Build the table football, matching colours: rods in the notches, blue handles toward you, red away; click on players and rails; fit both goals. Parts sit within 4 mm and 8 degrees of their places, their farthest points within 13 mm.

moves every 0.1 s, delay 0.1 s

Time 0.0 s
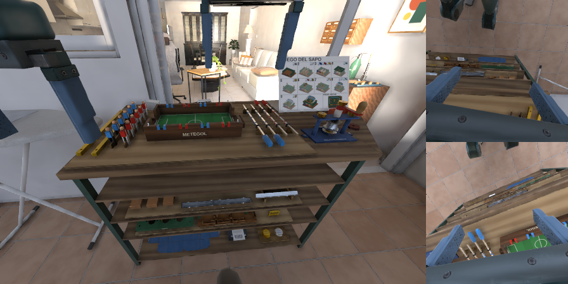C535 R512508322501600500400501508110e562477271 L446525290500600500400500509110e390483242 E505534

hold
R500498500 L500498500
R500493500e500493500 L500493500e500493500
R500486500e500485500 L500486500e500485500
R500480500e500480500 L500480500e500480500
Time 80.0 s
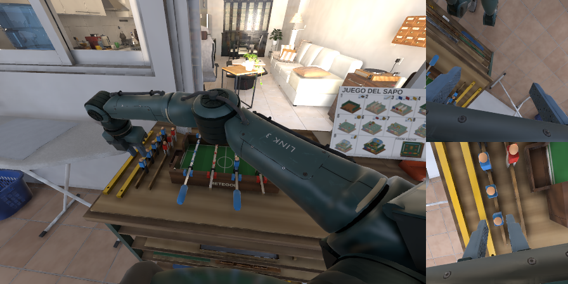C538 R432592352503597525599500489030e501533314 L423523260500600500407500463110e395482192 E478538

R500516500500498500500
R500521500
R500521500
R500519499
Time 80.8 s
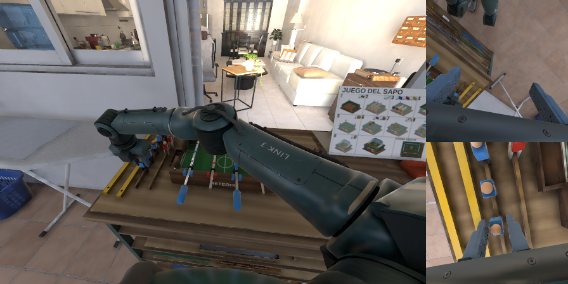C538 R432604352503597525600500490030e501540314 L423523260500600500407500463110e395482192 E478538

hold
R500500500500500500470
hold
hold
hold
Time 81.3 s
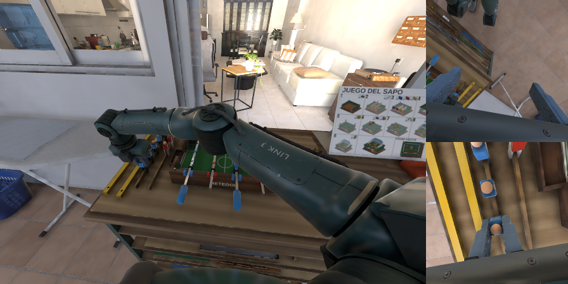C538 R432604352503597525600500490017e501540314 L423523260500600500407500463110e395482192 E478538

hold
hold
R500493500
R500482500
R506470501e510478506
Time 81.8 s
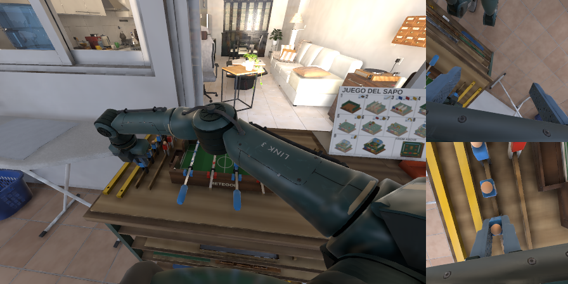C538 R432600352503597525600500490016e501538314 L423523260500600500407500463110e395482192 E478538

R515462502
R528465503
R541477505
R549489506e553482522
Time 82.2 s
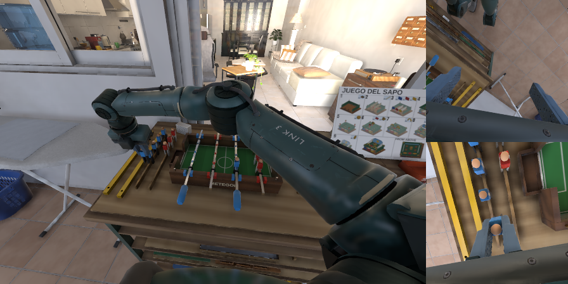C538 R441587353502597526600500490016e515527322 L423523260500600500407500463110e395482192 E478538

R553497506
R554500506
R553501506
R553502506500501500500e552494506
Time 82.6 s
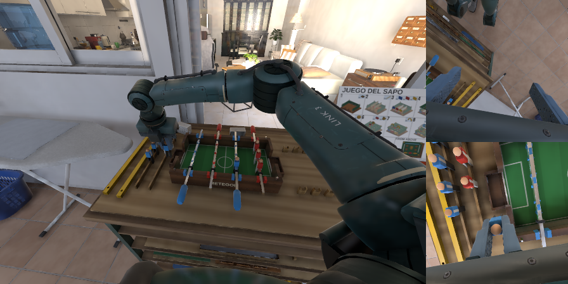C538 R463585355502597526600500490016e538523329 L423523260500600500407500463110e395482192 E478538

R554502506
R553501506
R553501506
R553501506e549499492
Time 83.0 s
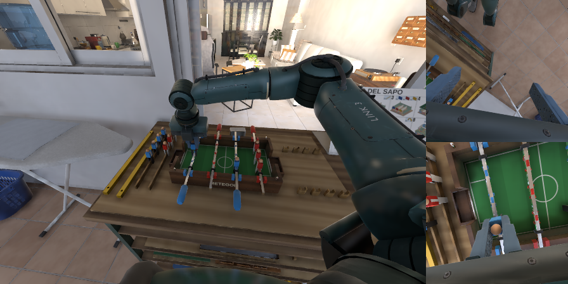C538 R487586358502597526599501490016e561522329 L423523260500600500407500463110e395482192 E478538

R553501506
R552501506
R551501506
R544502505
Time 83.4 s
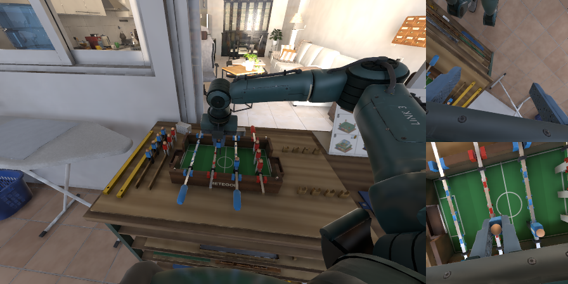C538 R509586361502597526599501490016e582524323 L423523260500600500407500463110e395482192 E478538

R532503504
R519502502
R508501501
hold
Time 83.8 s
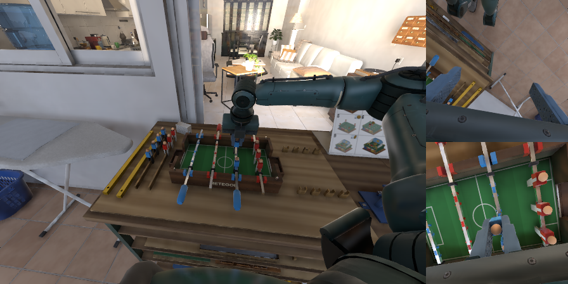C538 R522587362502597526599501489016e589526319 L423523260500600500407500463110e395482192 E478538

R500500500500501500500
hold
hold
R499501500
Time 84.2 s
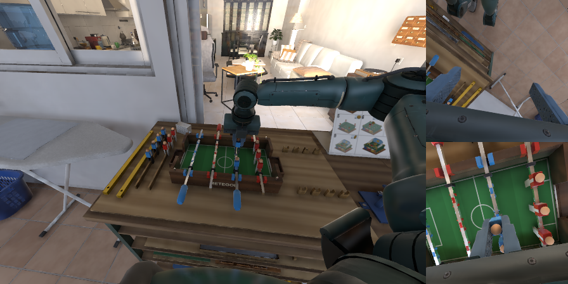C538 R522587362502597526599501489016e589526319 L423523260500600500407500463110e395482192 E478538

R498504501
R499512501e497501502
R500519500e498504502
R500521500e498505502
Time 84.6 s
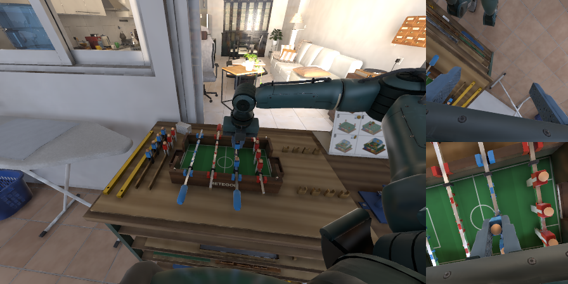C538 R521592362502597526599500489016e588527320 L423523260500600500407500463110e395482192 E478538

R500520500
R500517500
R500514500
R500513500
